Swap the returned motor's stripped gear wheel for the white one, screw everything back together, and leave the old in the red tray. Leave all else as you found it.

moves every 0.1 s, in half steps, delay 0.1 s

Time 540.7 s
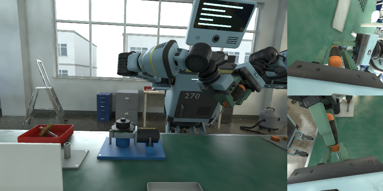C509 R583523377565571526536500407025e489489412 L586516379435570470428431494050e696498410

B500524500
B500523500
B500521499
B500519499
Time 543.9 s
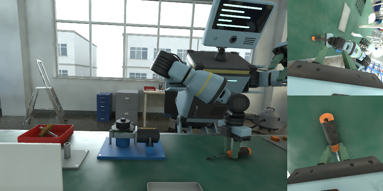C509 R593576383505600502525500403025e524487405 L627493389435570471428431494050e731488421

hold
hold
hold
R500498500
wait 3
R500502500
R502504501
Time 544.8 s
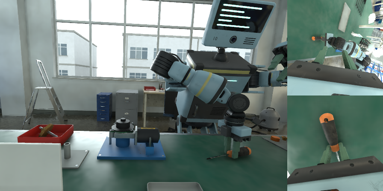C509 R593575383505600502525500403025e524487405 L627493389435570471428431494050e731488421

R501508502
R501508502
R500500500
hold
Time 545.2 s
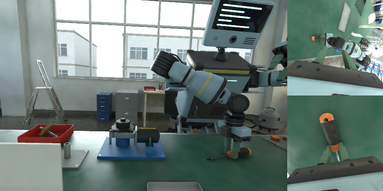C509 R593576384505600501525500403025e524487405 L627493389435570471428431494050e731488421

hold
hold
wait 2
R500500500500500500521
hold
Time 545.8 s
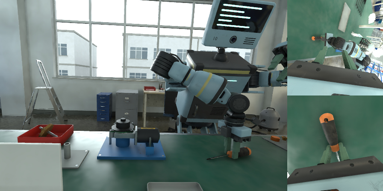C509 R593576384505600502525500403027e524488405 L627493389435570471428431494050e731488421

hold
hold
hold
hold
